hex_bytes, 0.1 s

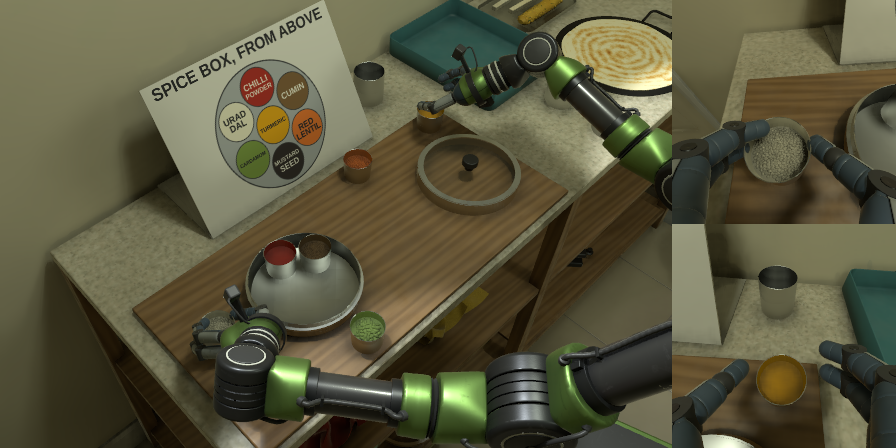R 199 887 1119, -55 61 57, 65 -12 75, 62, tips 0 -40 145, 12 39 146, -12 39 146. L -187 905 577, -55 59 59, 79 13 61, 41, tips 0 29 144, 12 -21 144, -12 -38 147. Camera 990, -1 76 65, 100 1 0

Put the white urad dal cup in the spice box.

80080080080080080080B8008008008008008008008008008918957E17AE80C83CC6580082A80D8007E28068007DD808
